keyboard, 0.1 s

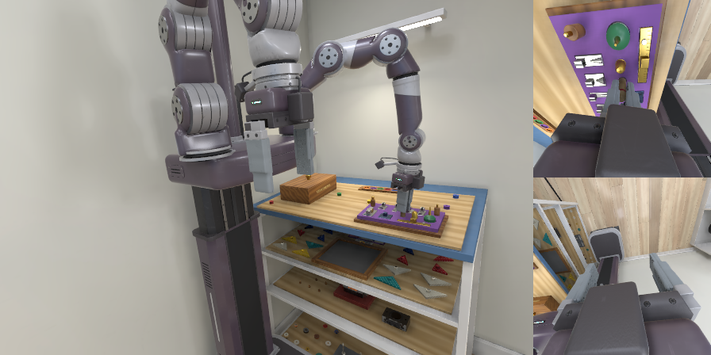R 20 90 382, 0 100 0, -65 0 -76, 94. L 414 341 801, -5 99 9, -83 1 -56, 14. Base. Camera 405, -3 23 97, 99 11 0

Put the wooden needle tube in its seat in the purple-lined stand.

L> f2 x5
